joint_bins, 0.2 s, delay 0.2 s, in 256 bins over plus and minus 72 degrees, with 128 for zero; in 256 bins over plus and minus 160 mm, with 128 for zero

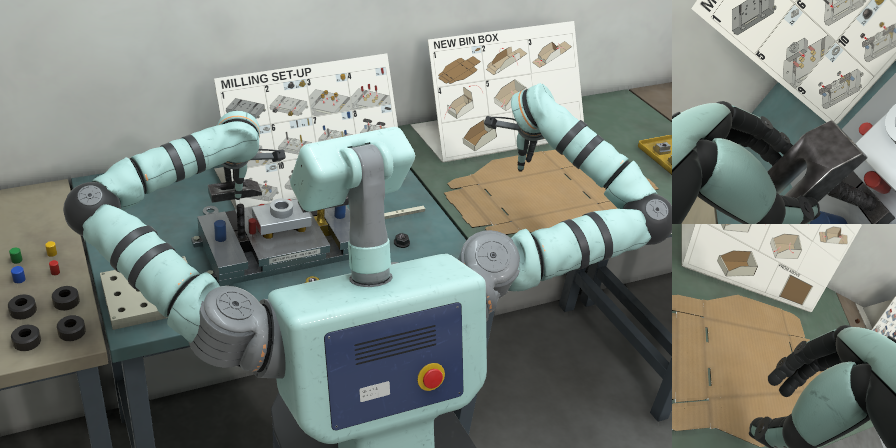R joints 135 125 -89 124 -142 120 -155, 419 -479 203, 0 0 -100, 71 -70 0, 28, tips 13 19 105, 20 59 105, 6 60 105. L joints 116 64 -68 114 109 -105 108, 551 102 169, 0 0 -100, -100 4 0, 32, tips 12 -16 104, 20 -61 105, 5 -61 105. Torso joints 114. Base. Camera -815 448 1135, 74 -31 -60, -35 -93 4

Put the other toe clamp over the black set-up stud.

128 128 128 128 128 128 128 89 128 128 128 128 128 128 128 128 128 128 128 128 129 127 128 129 56 128 128 128 128 128 128 128 128 128 128 128 128 128
